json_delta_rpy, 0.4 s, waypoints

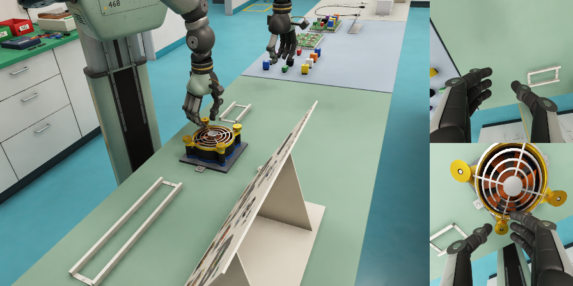R 407 36 81, -1 -4 -100, -4 -100 4, 32, tips 0 -26 145, 23 23 146, 0 24 147, -23 23 146. L 370 394 162, -1 -2 -100, 10 -99 2, 34, tips 0 27 145, 23 -25 147, 0 -25 147, -23 -25 146. Base. Camera 1149 -475 573, -68 49 -54, 62 78 -8

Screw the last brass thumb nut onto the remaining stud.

{"right": {"position": {"x": -2.2, "y": -0.2, "z": -1.1}, "rotation": {"roll": 0.7, "pitch": 0.2, "yaw": 51.7}, "thumb": {"thumb_x": 0.0, "thumb_y": 0.4, "thumb_z": -0.1}, "index": {"index_x": 0.0, "index_y": 0.3, "index_z": 0.1}, "middle": {"middle_x": 0.0, "middle_y": -0.1, "middle_z": 0.0}, "ring": {"ring_x": 0.0, "ring_y": 0.3, "ring_z": 0.1}}, "left": {"position": {"x": -0.3, "y": 0.5, "z": -0.1}, "thumb": {"thumb_x": 0.0, "thumb_y": -0.4, "thumb_z": -0.1}, "index": {"index_x": 0.0, "index_y": 0.6, "index_z": -0.8}, "middle": {"middle_x": 0.0, "middle_y": 0.1, "middle_z": 0.1}, "ring": {"ring_x": 0.0, "ring_y": -0.2, "ring_z": 0.0}}, "base": {"forward": 0.1, "left": 0.0, "turn_left": 0.0}}
